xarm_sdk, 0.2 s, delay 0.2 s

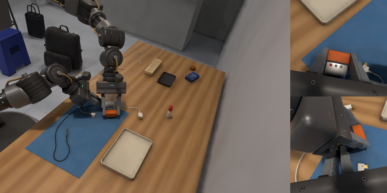R 651 42 832, 68 40 -62, 52 -85 2, 10. L 711 20 829, 32 -51 -80, -85 -52 -1, 44. Camera 935 -526 1425, -15 76 -64, 93 33 18
right.set_servo_cartesian([651.3, 42.0, 832.0, 178.5, -51.9, 32.6])
right.set_gripper_position(75)
left.set_servo_cartesian([710.7, 20.0, 829.4, -179.1, -36.8, -59.2])
left.set_gripper_position(343)

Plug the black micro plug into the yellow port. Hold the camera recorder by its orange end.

right.set_servo_cartesian([648.2, 38.4, 832.9, 179.1, -51.3, 32.6])
right.set_gripper_position(0)
left.set_servo_cartesian([708.5, 18.7, 828.9, -179.8, -36.8, -58.4])
left.set_gripper_position(232)
